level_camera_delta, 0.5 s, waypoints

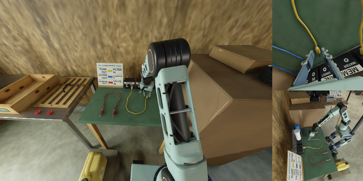R 103 572 612, 12 94 31, -93 0 38, 32. Base. Head 3 41. Camera 615, 0 65 76, 100 0 0

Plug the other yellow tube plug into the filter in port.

R502522501500498500500 B500500500 E499500
